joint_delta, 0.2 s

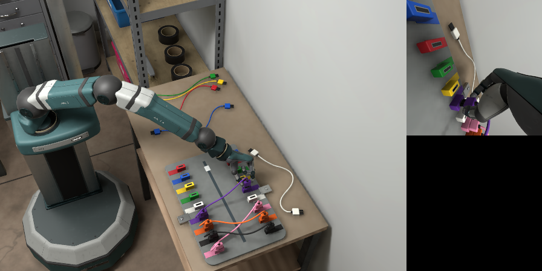R joints -53 60 61 8 -49, 551 627 61, 59 2 -81, -1 100 2, 11, tips 16 28 124, 15 63 125, 6 45 62. Torso joints 563. Base. Camera 1371 123 1434, -60 24 -76, 38 92 0

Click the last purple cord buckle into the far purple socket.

R500503498502500489t504528489i505473488m500500500 B500500500
